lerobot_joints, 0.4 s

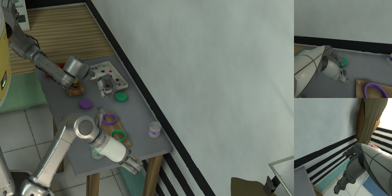R joints 17 37 -26 136 9 -97 94, 570 -241 1014, 32 38 -87, 77 -64 0, 104, tips 9 -10 133, 25 112 135, 7 113 135, -11 113 131. L joints 2 37 -40 124 -15 -78 114, 523 242 859, 41 -35 -84, -65 -76 1, 6, tips 17 -34 122, 19 -67 124, 7 -47 80, -11 -43 71. Torso joints 787. Camera 455 -1177 2162, 12 73 -67, 99 -6 12
{"right_j1.pos": 17.0, "right_j2.pos": 37.0, "right_j3.pos": -26.0, "right_j4.pos": 135.8, "right_j5.pos": 9.1, "right_j6.pos": -96.9, "right_j7.pos": 94.3, "right_grip.pos": 100, "right_thumb_x.pos": 8.8, "right_thumb_y.pos": -10.0, "right_thumb_z.pos": 133.1, "right_index_x.pos": 24.9, "right_index_y.pos": 112.3, "right_index_z.pos": 134.9, "right_middle_x.pos": 6.5, "right_middle_y.pos": 112.7, "right_middle_z.pos": 135.3, "right_ring_x.pos": -11.4, "right_ring_y.pos": 113.1, "right_ring_z.pos": 131.3, "left_j1.pos": 1.5, "left_j2.pos": 36.9, "left_j3.pos": -40.2, "left_j4.pos": 124.5, "left_j5.pos": -14.5, "left_j6.pos": -78.1, "left_j7.pos": 113.6, "left_grip.pos": 6, "left_thumb_x.pos": 17.0, "left_thumb_y.pos": -34.3, "left_thumb_z.pos": 122.5, "left_index_x.pos": 18.8, "left_index_y.pos": -66.7, "left_index_z.pos": 124.1, "left_middle_x.pos": 7.0, "left_middle_y.pos": -47.1, "left_middle_z.pos": 80.2, "left_ring_x.pos": -10.9, "left_ring_y.pos": -43.2, "left_ring_z.pos": 70.9, "t1.pos": 787.3}

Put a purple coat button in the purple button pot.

{"right_j1.pos": 17.1, "right_j2.pos": 37.0, "right_j3.pos": -26.0, "right_j4.pos": 135.8, "right_j5.pos": 9.0, "right_j6.pos": -96.9, "right_j7.pos": 94.3, "right_grip.pos": 100, "right_thumb_x.pos": 8.8, "right_thumb_y.pos": -9.9, "right_thumb_z.pos": 133.1, "right_index_x.pos": 24.9, "right_index_y.pos": 112.2, "right_index_z.pos": 134.9, "right_middle_x.pos": 6.5, "right_middle_y.pos": 112.7, "right_middle_z.pos": 135.4, "right_ring_x.pos": -11.4, "right_ring_y.pos": 113.1, "right_ring_z.pos": 131.4, "left_j1.pos": -2.5, "left_j2.pos": 45.2, "left_j3.pos": -31.5, "left_j4.pos": 120.6, "left_j5.pos": -8.2, "left_j6.pos": -68.0, "left_j7.pos": 115.6, "left_grip.pos": 6, "left_thumb_x.pos": 17.3, "left_thumb_y.pos": -33.6, "left_thumb_z.pos": 122.5, "left_index_x.pos": 18.8, "left_index_y.pos": -66.6, "left_index_z.pos": 124.1, "left_middle_x.pos": 6.9, "left_middle_y.pos": -47.2, "left_middle_z.pos": 80.4, "left_ring_x.pos": -10.9, "left_ring_y.pos": -43.2, "left_ring_z.pos": 71.0, "t1.pos": 787.5}
